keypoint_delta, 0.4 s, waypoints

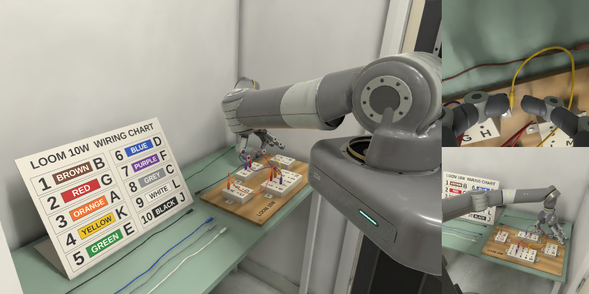R 142 523 1154, 16 99 -6, 81 -10 58, 12, tips 0 -19 158, 30 125 156, 0 17 160, -30 125 157. Base. Camera 562, 0 38 92, 100 -1 0

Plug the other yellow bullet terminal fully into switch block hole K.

R509510487496501497503500503t500500500i500500500m500500500r500500500 B500500500
